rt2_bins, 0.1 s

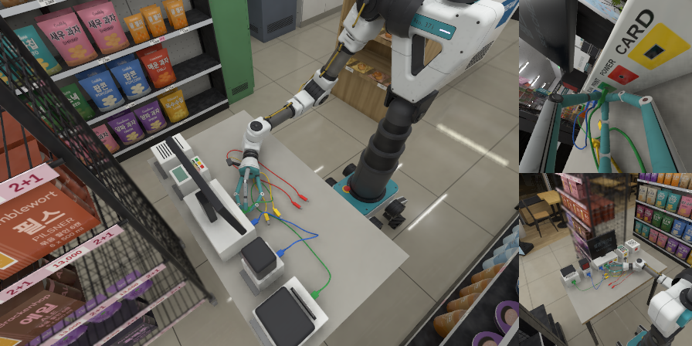R 672 -57 39, 61 79 -8, -7 -4 -100, 2, tips 0 -13 197, 3 2 196, -5 2 196. Base. Camera 831 340 801, -30 -52 -80, -82 56 -6

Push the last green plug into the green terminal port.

0 129 128 128 128 128 128 163 128 127 129 128 128 128 128 128 128 128 128 128
